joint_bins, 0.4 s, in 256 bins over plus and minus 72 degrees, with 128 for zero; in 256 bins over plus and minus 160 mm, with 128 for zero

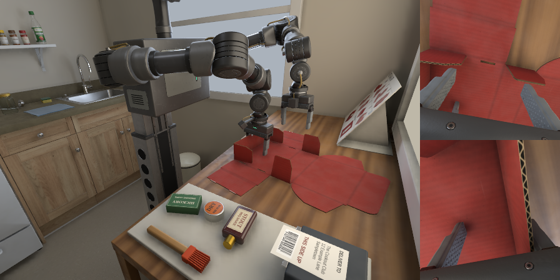R joints 96 -16 -115 86 -63 9 114, 420 90 16, -3 1 -100, -98 18 3, 71. L joints 108 26 -116 101 -68 10 64, 536 206 113, 4 -1 -100, 98 -18 4, 94. Torso joints 749. Base. Camera 733 -659 431, -54 73 -42, 82 58 -5

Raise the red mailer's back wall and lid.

128 128 128 128 128 128 128 163 119 119 123 105 139 122 116 217 128 128 128 128
